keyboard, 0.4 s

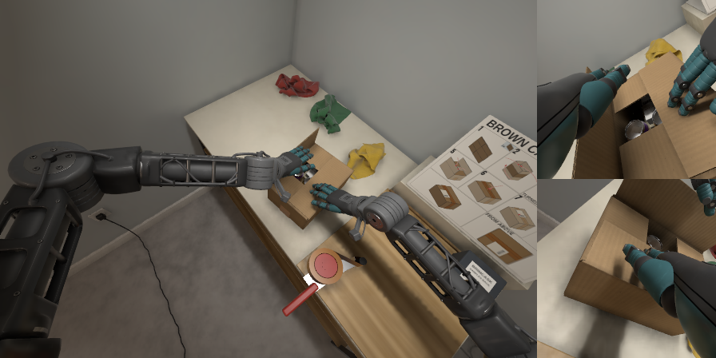R 213 681 230, 6 100 -8, -56 10 83, 32, tips 56 103 75, 27 144 96, 5 157 95, -18 146 96. L 71 615 334, 8 99 9, -66 12 -75, 29, tips 56 -104 75, 26 -143 97, 4 -153 103, -18 -145 97. Base. Head 10 62. Camera 1599, 0 88 47, 100 0 0

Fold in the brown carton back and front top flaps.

R> f4 x15 middle 0 -2 3 ring 1 -1 2 L> a2 r11 s3 k2 j2 index 0 -1 0
